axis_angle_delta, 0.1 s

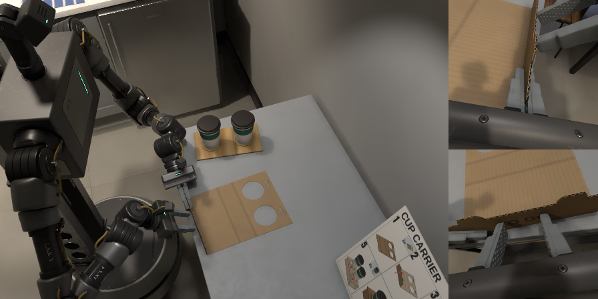R 421 -249 842, 70 24 -67, 32 -95 0, 46. L 416 -174 816, 27 -81 -52, -95 -32 0, 1. Camera 594 -930 2081, -3 61 -79, 100 -3 -7

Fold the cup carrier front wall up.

right position: 0.2 0.0 -0.1; rotation: 0.24 0.92 0.32 0.1
left position: 0.3 0.1 -0.6; rotation: 0.84 0.43 0.33 1.0; gripper: 0.0
